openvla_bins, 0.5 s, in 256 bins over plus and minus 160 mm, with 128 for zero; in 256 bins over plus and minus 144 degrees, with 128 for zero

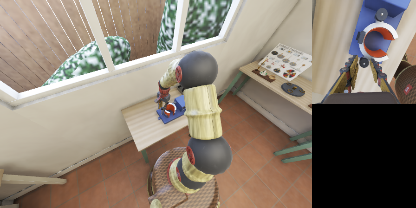R 57 30 945, 0 59 81, 76 52 -38, 34. Camera 920, 0 -60 -80

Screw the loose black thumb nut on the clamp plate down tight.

128 128 128 128 94 82 65
